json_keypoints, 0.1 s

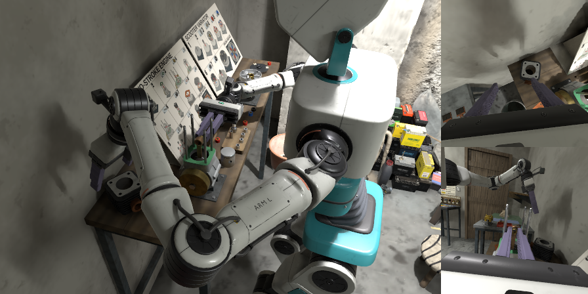R 395 50 180, -2 100 0, 100 2 0, 14. L 509 317 230, 42 -7 -90, -17 -99 0, 93. Base. Camera 34 773 824, 29 -70 -65, -92 -39 0
{"right": {"points": [397.3, -70.2, 179.7, 377.3, 49.4, 180.0, 411.8, 50.2, 180.0]}, "left": {"points": [458.2, 326.2, 338.8, 499.4, 262.0, 230.4, 518.7, 373.0, 230.6]}, "base": [0.0, 0.0, 0.000]}

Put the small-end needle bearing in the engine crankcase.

{"right": {"points": [405.8, -69.1, 179.8, 385.6, 49.6, 180.0, 405.7, 51.3, 180.0]}, "left": {"points": [457.7, 326.3, 338.9, 499.0, 262.0, 230.5, 518.3, 373.0, 230.6]}, "base": [-0.1, -0.1, 0.000]}
